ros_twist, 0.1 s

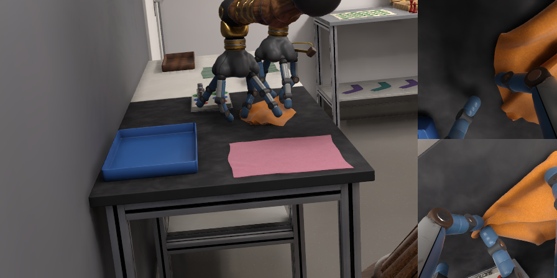R 451 -306 833, 14 0 -99, 96 25 13, 0, tips 0 -21 176, 115 0 177, 0 -2 173, -116 0 177. L 571 -163 822, 5 7 -100, -71 -70 -9, 39, tips 0 29 179, 146 0 158, 0 -29 179, -145 0 158. Base. Camera 644 1527 1255, 1 -96 -28, -100 2 -9

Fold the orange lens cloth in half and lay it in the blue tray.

right_twist: {linear: {x: 0.000, y: 0.000, z: 0.000}, angular: {x: 0.00, y: 0.00, z: 0.00}}
right_gripper: {position: 0.000}
right_thumb: {thumb_x: 0.000, thumb_y: 0.000, thumb_z: 0.000}
right_index: {index_x: 0.000, index_y: 0.000, index_z: 0.000}
right_middle: {middle_x: 0.000, middle_y: 0.000, middle_z: 0.000}
right_ring: {ring_x: 0.000, ring_y: 0.000, ring_z: 0.000}
left_twist: {linear: {x: -0.023, y: 0.018, z: 0.105}, angular: {x: -0.01, y: 0.04, z: 0.11}}
left_gripper: {position: 0.044}
left_thumb: {thumb_x: 0.000, thumb_y: 0.000, thumb_z: 0.000}
left_index: {index_x: 0.000, index_y: 0.000, index_z: 0.000}
left_middle: {middle_x: 0.000, middle_y: 0.000, middle_z: 0.000}
left_ring: {ring_x: 0.000, ring_y: 0.000, ring_z: 0.000}
cmd_vel: {linear: {x: 0.000, y: 0.000}, angular: {z: 0.00}}
